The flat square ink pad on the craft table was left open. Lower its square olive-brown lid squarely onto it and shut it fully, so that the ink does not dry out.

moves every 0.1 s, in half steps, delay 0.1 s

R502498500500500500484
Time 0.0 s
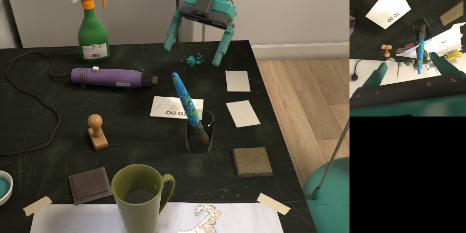C543 R509634446463567436587500450110e585608495

R509500494505492503500
R521504485514482509500
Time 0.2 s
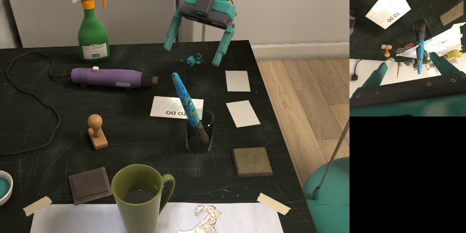C543 R509634446463567436587500450110e585608495

R533508476524470515500
R544510467531460519500
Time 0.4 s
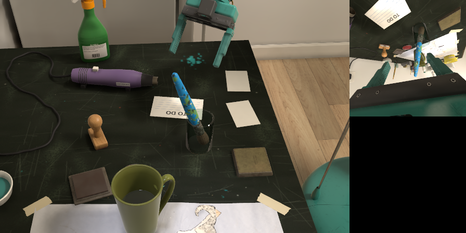C543 R511635444465570438590507458094e585608495

R547510464534454523500
R549512464536454522500
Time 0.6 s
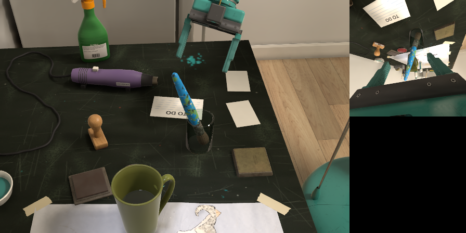C543 R516636441469575441595518474094e585607495

R550514466536454522500
R549512464536452522500e493480496
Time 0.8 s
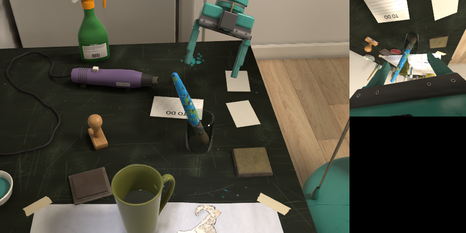C543 R521638437472580447596529493094e586605494

R547510464536452522500
R545510465536454522500
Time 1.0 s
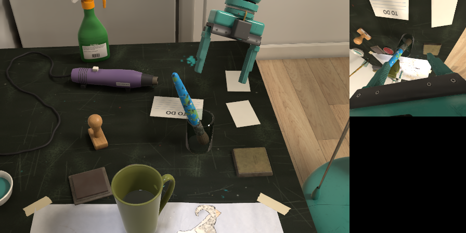C543 R526639433474584453592536514094e586604493

R546512467536454520500
R544510467536454520500
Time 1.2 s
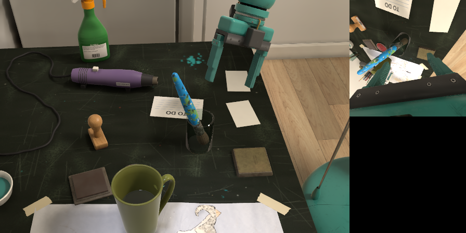C543 R530641429474588460585540534094e585601492

R543508465536454522500
R543508465536454522500e485474471
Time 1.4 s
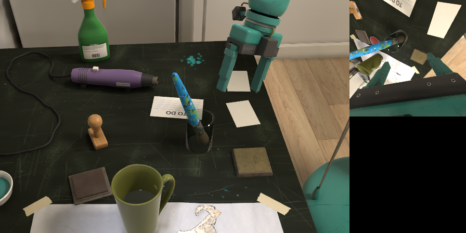C543 R535642426473591468574540553094e584599489

R545508465536454522500
R543508465536454522500
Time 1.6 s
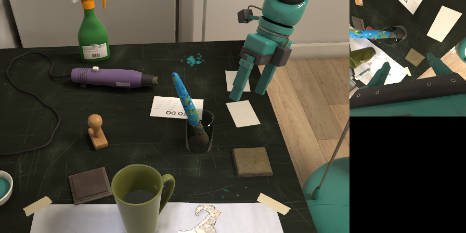C543 R539643422470592476560538570094e583597486

R543510465536454522500
R541510466538454522500
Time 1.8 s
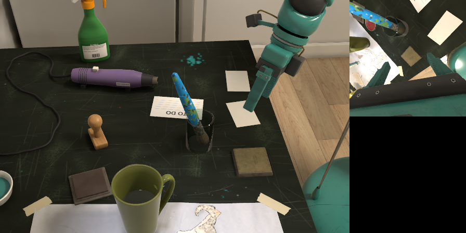C543 R543644418466592482544532584094e582594482

R541512466538454522500
R539516464536454522500
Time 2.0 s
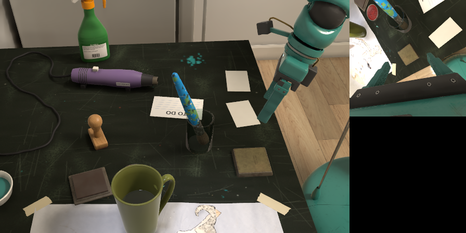C543 R547646415461591489526522594094e582593477

R529528465531458519500
R515546468526464516500
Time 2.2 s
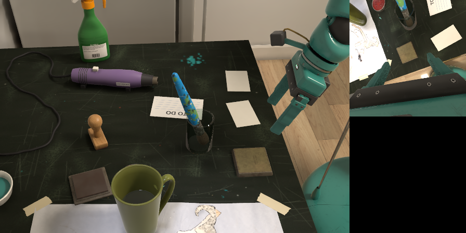C543 R551648411455589494509511599094e582591471

R499554480519476512500e513526466
R490552492
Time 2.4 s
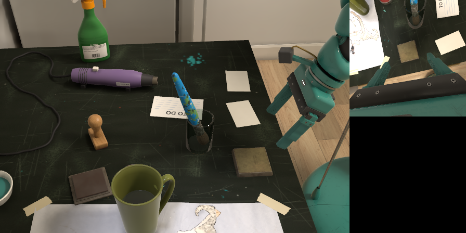C543 R552654407451587496496502600094e582592465

R490536502
R497516503
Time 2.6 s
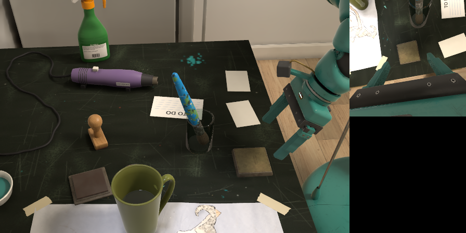C543 R550659407450587497494500600094e584595463

hold
R502500501500500500500
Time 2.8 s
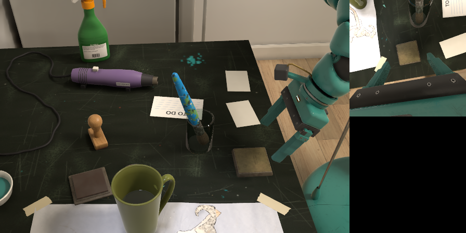C543 R550660407450587497494500600094e584596463

hold
R492514500
R477540499
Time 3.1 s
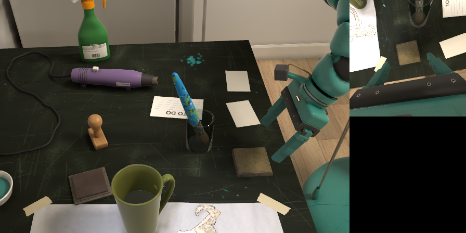C543 R550660407450587497494500600094e584596463

R469554497
R471554499
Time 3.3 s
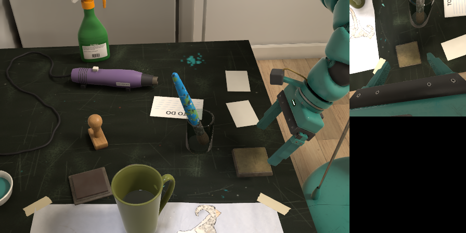C543 R547664407450587497494500600094e584598462

R479542499
R485528499
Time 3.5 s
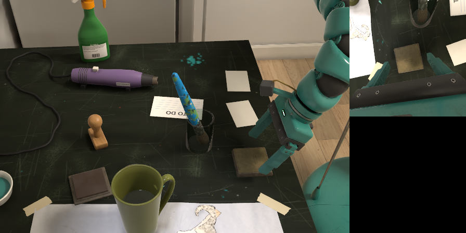C543 R543670407450587498494499600094e584601461

R492514500
R498508500
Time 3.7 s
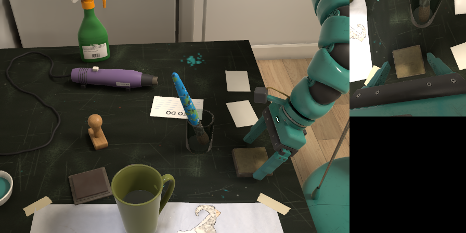C543 R542674406450587497494500600094e584603460

R501502498
hold
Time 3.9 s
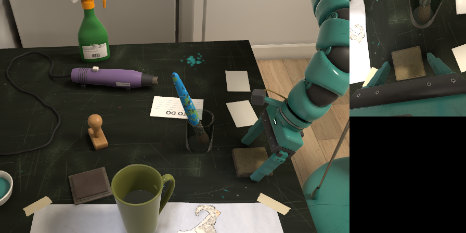C543 R541675407450587497494500600094e584603460

R502498500500500500472
hold
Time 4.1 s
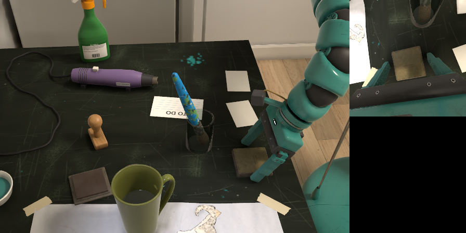C543 R541675406450587497494500600094e584603460

hold
hold
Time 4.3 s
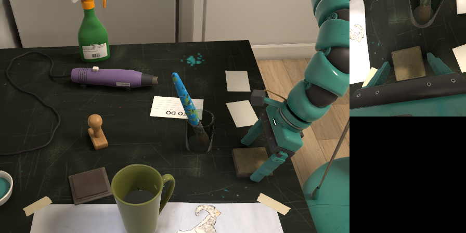C543 R541675406450587497494500600090e584603460

hold
hold
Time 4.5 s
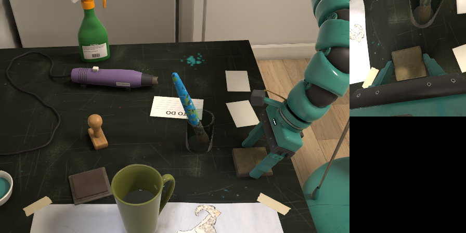C543 R541675406450587497494500600075e584603460

hold
R502498500
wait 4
R504496499
hold
hold
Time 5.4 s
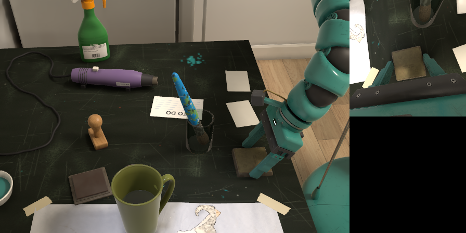C543 R541675406450587497494500600075e584603460

R502496501
R502484501
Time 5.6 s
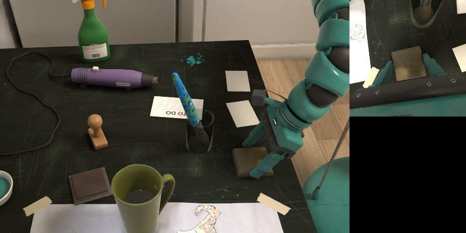C543 R541675406450587497494500600075e584603460

R498468500
R487442497500498500500e477464505
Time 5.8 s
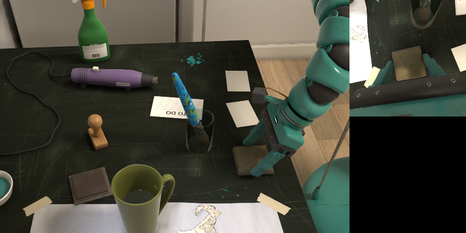C543 R541673406450587497494500600075e584602460

R476420495500496500500e472458504
R467406489500494500500e476462502
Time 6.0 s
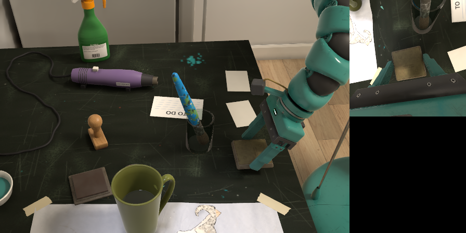C543 R539666406450587496493500600075e582599461

R459400485500494500500
R457400483500494502500e474464487
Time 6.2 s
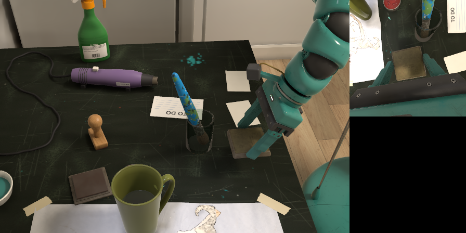C543 R536656405451587495491501600075e579595462

R457402483500494502500e472462486
R455400484500494502500
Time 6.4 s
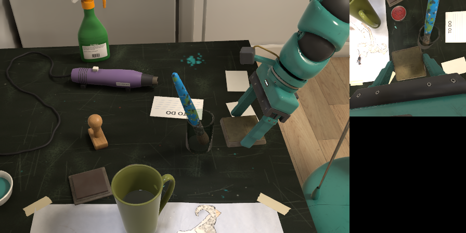C543 R531646403450587494488500599075e576591461

R453402484500494502500
R447404484500494500500
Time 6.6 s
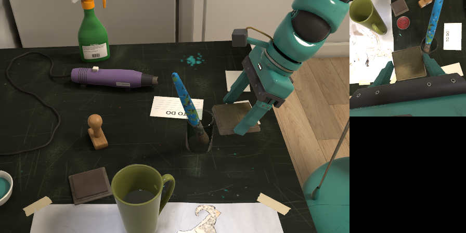C543 R526635401450586493486500599075e573586459

R441412485502494500500
R432418483500492500500
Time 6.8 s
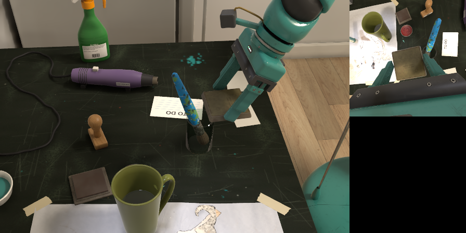C543 R520626400451587492484500599075e569581457

R427428484500492502500e465464471
R418436484499492502500
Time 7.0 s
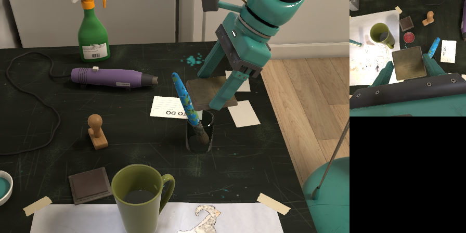C543 R512618398452587490481500598075e564575455

R412448485499492502500
R407458487499494502500
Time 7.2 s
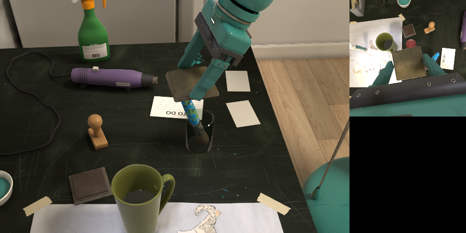C543 R503612396452587489478500598075e561572451

R401468488499494504500
R402478492501494504500e471478439
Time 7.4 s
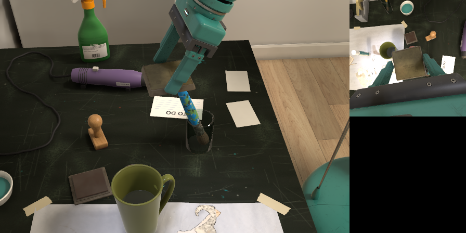C543 R493608395453587488476501597075e557567447

R401482490501494504500e464484432
R401484490499494504500e457476438
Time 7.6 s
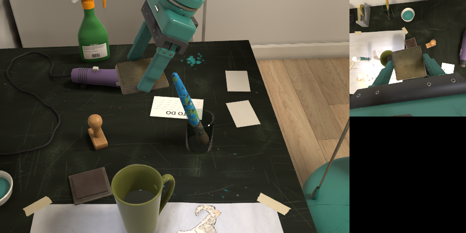C543 R482607395453587487474501597075e554565440

R405486489499494504500e452464445
R419486494501494504500e455450455
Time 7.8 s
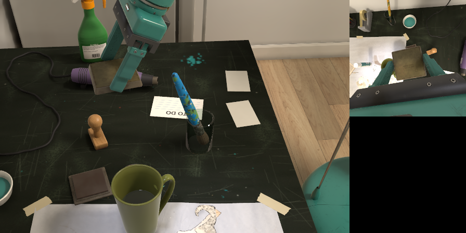C543 R471606393453587485472501596075e549562433

R435486495e460444462
R467490498500498502500e476460477
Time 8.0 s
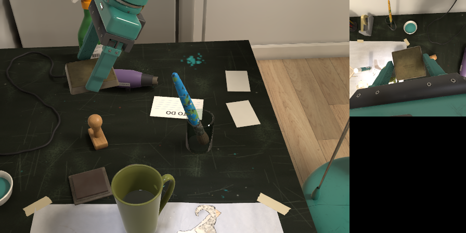C543 R462605392453587485469500595075e544556428

R492496500
hold
